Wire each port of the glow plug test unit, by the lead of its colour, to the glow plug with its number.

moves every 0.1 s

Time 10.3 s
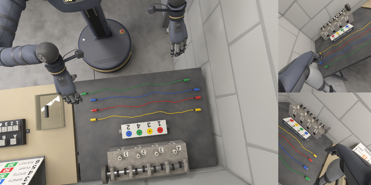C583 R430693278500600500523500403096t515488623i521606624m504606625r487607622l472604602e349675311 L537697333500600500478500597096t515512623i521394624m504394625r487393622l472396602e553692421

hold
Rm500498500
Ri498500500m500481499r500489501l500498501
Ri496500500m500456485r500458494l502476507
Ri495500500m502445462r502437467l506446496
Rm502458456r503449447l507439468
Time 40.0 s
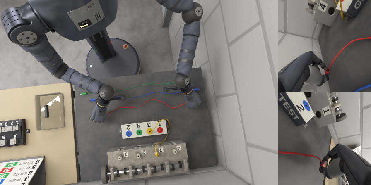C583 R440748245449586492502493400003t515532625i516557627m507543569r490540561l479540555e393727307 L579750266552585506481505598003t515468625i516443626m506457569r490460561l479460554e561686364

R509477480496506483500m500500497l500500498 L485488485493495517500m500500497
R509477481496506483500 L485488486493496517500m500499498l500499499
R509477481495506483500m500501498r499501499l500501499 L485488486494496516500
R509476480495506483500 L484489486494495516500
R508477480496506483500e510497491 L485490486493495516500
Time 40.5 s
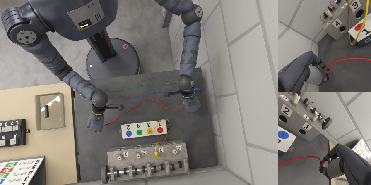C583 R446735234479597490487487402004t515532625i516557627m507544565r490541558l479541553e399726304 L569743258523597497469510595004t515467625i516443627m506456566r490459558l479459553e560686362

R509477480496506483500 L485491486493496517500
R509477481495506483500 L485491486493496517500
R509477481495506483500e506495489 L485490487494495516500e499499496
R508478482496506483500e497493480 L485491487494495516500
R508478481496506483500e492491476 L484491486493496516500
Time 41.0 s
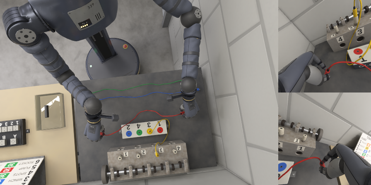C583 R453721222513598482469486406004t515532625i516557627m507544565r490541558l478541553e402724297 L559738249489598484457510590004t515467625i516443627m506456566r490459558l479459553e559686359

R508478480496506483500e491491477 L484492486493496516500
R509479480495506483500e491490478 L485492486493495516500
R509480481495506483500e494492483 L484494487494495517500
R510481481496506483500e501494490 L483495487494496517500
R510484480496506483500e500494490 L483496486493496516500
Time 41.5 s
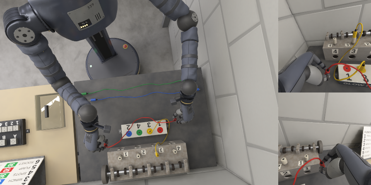C583 R460710210540587471455492411004t515532625i516557627m507544565r490541558l478541553e400719287 L549734240461587470447506584004t515467625i516443627m506456566r490459558l479459553e556689357

R511489479496506483500e500496493 L482499485493495516500
R511498477496506484500e504500499 L481505484494496515500
R512507477496505485500e501500500 L480511483495496513500
R513513482497503489500t502512497r500501499e496499498 L483515486496497510500
R511514487498502493500t502513496i502489497m500500499l500501499e498499499 L487515490497498506500
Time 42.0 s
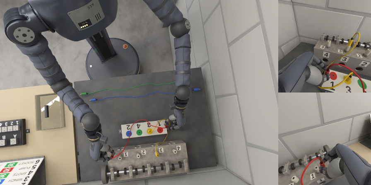C583 R467711199558572462446500416004t515532625i516557627m507544565r490541558l478541553e400718284 L538738232444572459440500580004t515467625i516443627m506456566r490459558l479459553e549696352

R506509494t502514496i502487496e500500501 L493509495
R502503499t502509497i502491497r500501499
Ri501490497 L500500501500500500500
hold
Rt501509498m500500501r500500501l501499500
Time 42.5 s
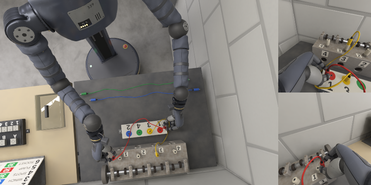C583 R468713198559571461445500416003t516533624i516558627m507544564r490542557l478542552e400717285 L537740231444571458440500580004t515467625i516443627m506456566r490459558l479459553e547697351

hold
hold
hold
hold
hold
hold
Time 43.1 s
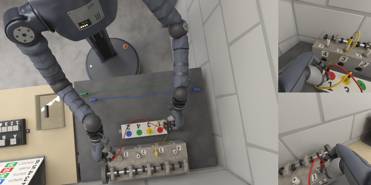C583 R468713198559571462445500416004t516533625i516558627m507545565r490542558l479541552e400717285 L537740231444571458440500580004t515467625i516443627m506456566r490459558l479459553e547697351

R505501497499500500500t501510497 L496500497499500500500t502490497i502510497m500500499r500499499
R510502494i502489497r500500499 L491501493497500501500
R512502492499501501500m500500499e507496493 L489501492496500501500l500500499
R511502492498501501500e503494491 L490502492497500500500m500500499r500499499
R508505494e499495493 L493504494498500500500
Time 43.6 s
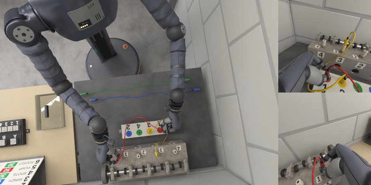C583 R474714194558571459445497417003t515533624i516558627m507545564r490542557l479541552e402716282 L533740227443568454440504580003t516467625i516443627m506456565r490458557l478459552e544699349

R505506497e498497495 L495506497
R502506499e498499497 L498506499
R500504500 L500504500
R500505500 L500504500
R500506500 L500505500
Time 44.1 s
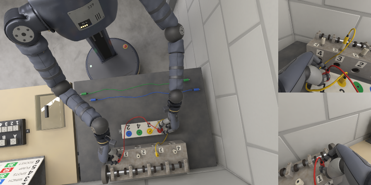C583 R475717193558570459445497417003t515533624i516558627m507545564r490542557l479541552e402715281 L532743226443568454440504580003t516467625i516443627m506456564r490458557l478459552e542700347

R500507500 L500507500
R500508501 L500508501
Rt501512497i502487496m500500499r500501499l500501499 L500507501t500489496i501511496m500500499l500499500
R501506499t500513496i502485495 Lt500487496i501513495r499499499
Rt500515495i502483494 Lt500486496i502514495
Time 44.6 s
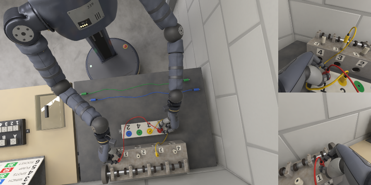C583 R474718194558570459445497417003t517534624i516558627m507545563r490543557l478542551e401716282 L532744227443568453440505580003t517467624i516443626m506455564r490457557l478458552e542700347

R501505499t500516494i502482493 Lt501484495i503516494l500500499
Rt500518494i503480493 Lt501482494i503517493
Rt501518493i504479492 Lt501481493i503519492
Li503519493m500499499
Rt502527488i505470486 Lt501472488i505528487
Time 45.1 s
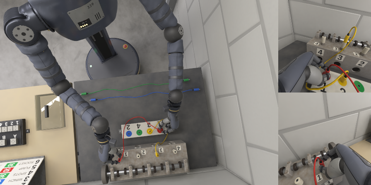C583 R475719194558570459445497417002t517534624i521557627m507545563r490543556l478542551e401716282 L532745227443568453440505580003t517466624i516443626m506455563r489457556l478458551e542700347

R501504499t502532486i502466482 L499504500t502468486i506532484
R501505499t503532485i503465481 L499505500t502468485i506533482
R501507499i506465482 L499506500
R501510500i506466482 L499508501
R502512500 L500511501
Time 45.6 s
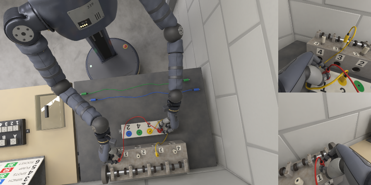C583 R475719194559569458445497417001t516535624i516557627m507545563r490543556l478542551e402716282 L532745227443568453440505580002t517465624i516443626m506454563r489457556l478458551e542700347

R502514500 L500513501
R502517500 L500515501
R502517500 L500516501
Rt502530486i507463480
hold
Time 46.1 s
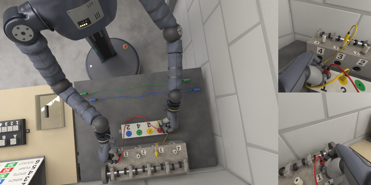C583 R474720194559569457445496417001t518536623i516558627m507545563r490543556l478542551e401716283 L532746227443567452440506580002t518465624i516443626m506454563r489457556l478458551e541700347

hold
R503517500t501531486i507461479
R503518500t502533484i508460477
R503518500
R503515499 Lt500469486i506534482
hold
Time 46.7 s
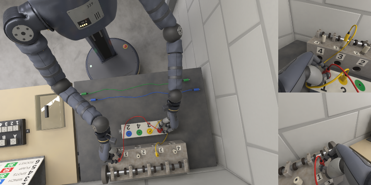C583 R475721194559569457445496417001t518536623i516558627m507545563r490543556l478542551e401716283 L532746227443567452440506580002t518465624i516443626m506454563r489457556l478458551e541700347

R503515500
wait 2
R502508500 L500506500
R502502499 L500501500
R501499499 L500499500
R500497500 L499498500
